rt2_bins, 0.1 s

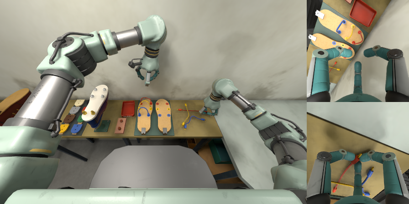R 505 -357 6, -1 -3 -100, -99 15 0, 12, tips 0 -16 132, 10 7 131, -12 7 131. L 553 36 237, 4 19 -98, 46 87 18, 30, tips 0 23 133, 20 -11 132, -20 -11 132. Base. Head 0 49. Camera 105 -2 581, 66 0 -75, 0 -100 0

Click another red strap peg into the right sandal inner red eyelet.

0 127 121 141 121 128 128 255 128 128 128 130 129 129 127 129 128 128 128 128 128 128 128 201 128 128 128 128 128 128 128 128 128 128 128 128 128 128
